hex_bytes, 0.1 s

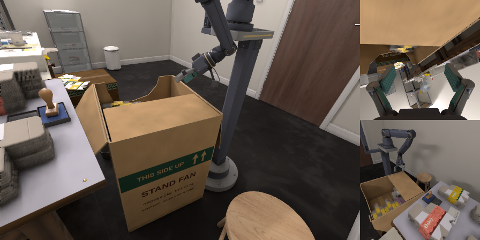R 20 269 699, -74 66 8, -39 -33 -86, 96. Camera 1059, 4 56 83, 100 -7 0

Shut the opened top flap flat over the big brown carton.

done
